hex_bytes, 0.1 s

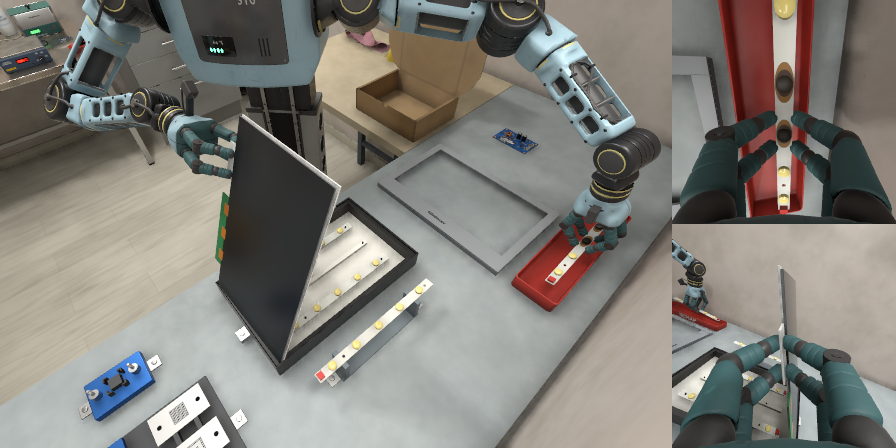R -188 368 449, 76 7 -65, -59 -35 -72, 0, tips 18 -8 130, 19 5 130, -19 7 130, -19 -5 130. L 509 599 445, 18 98 -7, 62 -17 -77, 13, tips 19 14 130, 19 -14 130, -19 -14 130, -19 15 130. Base. Camera 645, -3 76 64, 100 3 0

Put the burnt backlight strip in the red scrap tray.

800800800800800800FFF8008008008008008007F37F37F37F38107FD7F47F1867800800800FFF800800800800800800800800800800800800800800800
